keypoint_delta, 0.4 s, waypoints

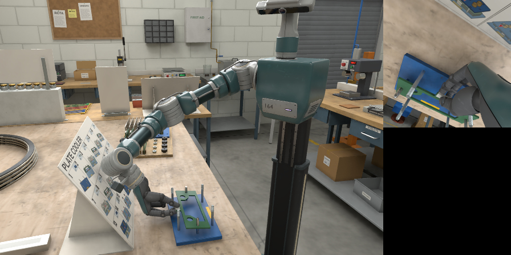R -53 495 708, 97 23 3, -23 97 -2, 0, tips 15 41 124, 23 54 126, 6 55 125, -10 42 56, -22 42 51. Base. Camera 545, 0 32 95, 100 0 0

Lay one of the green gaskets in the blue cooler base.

R500501500500503500499503499t502514495i498491497m500493496r500500500l500500500 B500500500
